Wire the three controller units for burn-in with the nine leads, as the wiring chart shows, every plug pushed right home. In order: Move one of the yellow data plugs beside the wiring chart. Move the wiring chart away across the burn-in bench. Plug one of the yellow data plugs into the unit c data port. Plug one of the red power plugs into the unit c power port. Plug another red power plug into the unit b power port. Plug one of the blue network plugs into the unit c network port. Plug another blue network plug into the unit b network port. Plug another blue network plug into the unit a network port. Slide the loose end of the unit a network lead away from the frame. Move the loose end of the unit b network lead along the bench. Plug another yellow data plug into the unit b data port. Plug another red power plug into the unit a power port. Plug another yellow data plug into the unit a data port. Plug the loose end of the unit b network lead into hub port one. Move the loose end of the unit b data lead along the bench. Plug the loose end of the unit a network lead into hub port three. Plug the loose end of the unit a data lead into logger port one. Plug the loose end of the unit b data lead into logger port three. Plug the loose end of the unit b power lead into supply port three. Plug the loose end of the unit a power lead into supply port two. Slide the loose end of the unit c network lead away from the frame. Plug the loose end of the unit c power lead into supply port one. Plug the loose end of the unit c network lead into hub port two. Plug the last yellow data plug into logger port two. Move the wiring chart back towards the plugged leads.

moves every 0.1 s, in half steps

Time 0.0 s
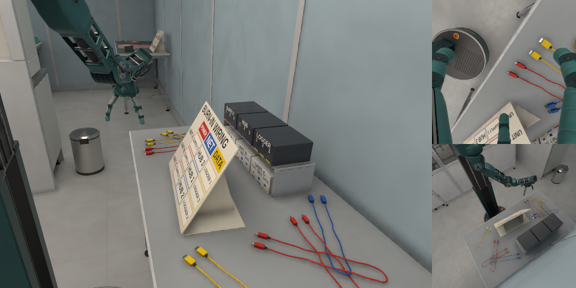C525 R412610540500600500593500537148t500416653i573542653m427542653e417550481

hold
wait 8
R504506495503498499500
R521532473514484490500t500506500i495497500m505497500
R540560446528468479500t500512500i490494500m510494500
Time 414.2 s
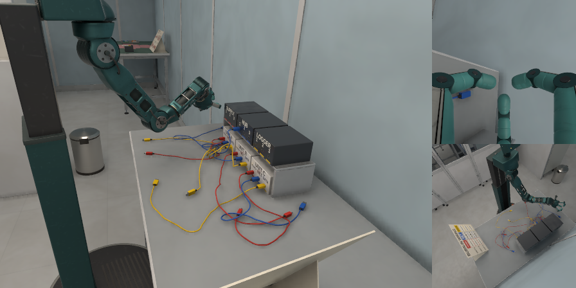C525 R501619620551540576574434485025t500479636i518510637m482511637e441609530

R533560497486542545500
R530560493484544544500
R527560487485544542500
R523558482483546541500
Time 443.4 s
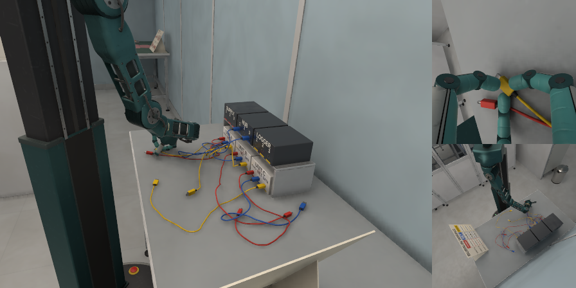C525 R440649543452580536563560451017t500486637i514508638m483510638e446580468

Rt500504500i500500499m501500499
Rt500504500
Rt500504500
Rt500504500
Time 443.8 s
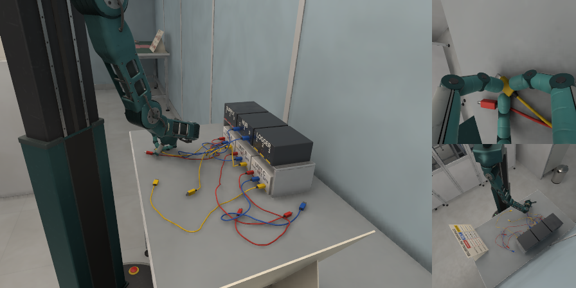C525 R440650543452580536563560451014t500491637i515509637m483510637e446580468

Rt500504500
Rt500505500
Rt500505500
Rt500505500
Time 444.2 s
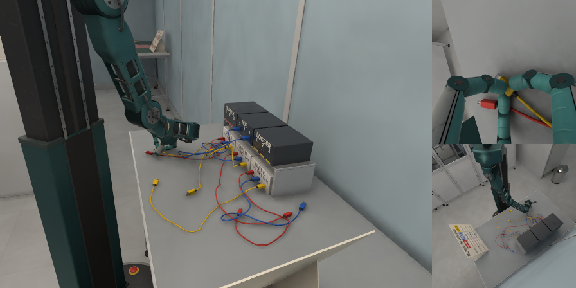C525 R440649543452580536563560451011t500496637i515509637m483510637e446580468

Rt500501499i497499499m503498499
Rt500503497i494497497m506496497
hold
Ri494497497m507496496
Rt500502499i493496496m508496496
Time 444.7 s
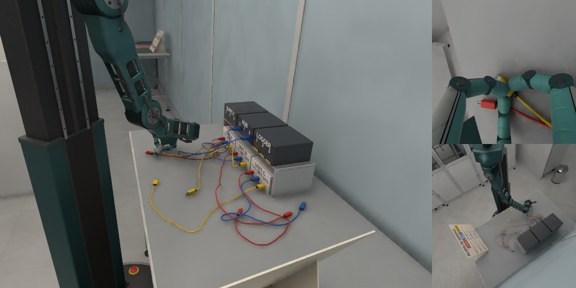C525 R440649544452580536563560451008t500499634i514508636m483510637e446580468

Rm508495495
R501498502t500502499i492495495m509495495
R503478501i491495494m510494494
R504454500504498498500t500502499i491495494m511494494
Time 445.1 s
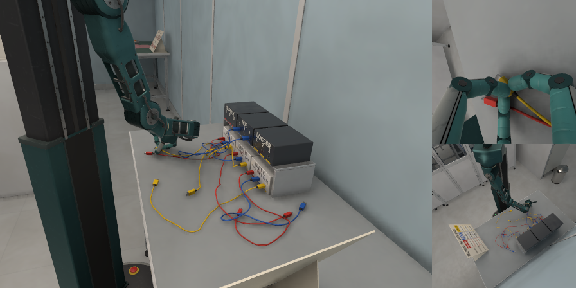C525 R440646544452580536563560451008t500501633i514508637m483510637e445581467

R513450496514490487500t500502498i490494493m512493492
R521462492524482475500t500502498i489494493
R527472491530478470500t500502498i488493492m513493491
R529474491531478467500t500502499m514492491
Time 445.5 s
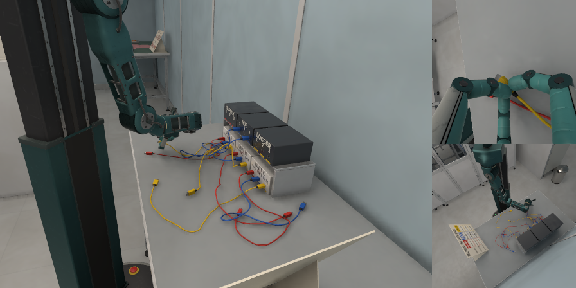C525 R445639543462581545578554470009t500503632i514508637m483510637e442582462

R530474492532478465500t500502499i487493491m514492490
R529474491530478466500t500502499i487492490m515491490
R528474489530478466500t500502498i486492489m516491489
R526472490530478466500i485491488m516491488
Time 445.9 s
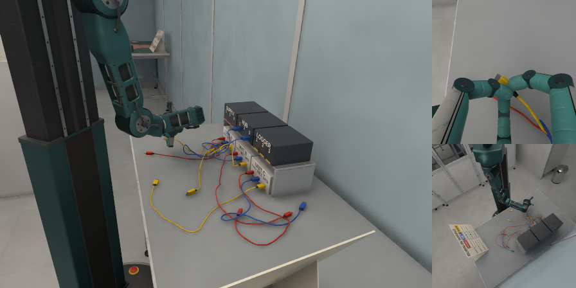C525 R451633541474577558593536494010t500505630i514508637m483510638e440583458

R525472488527478465500t500502498m517490487
R525472488526478463500t500501499
R524472486526478463500
R522470485525478464500
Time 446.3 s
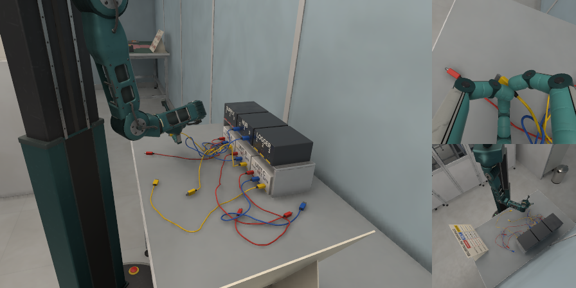C525 R457627539483570569598510514011t500506629i514508637m483510638e438584454

R522468485525478464500
R519470484524478462500
R519470484524478462500
R518470482521478461500
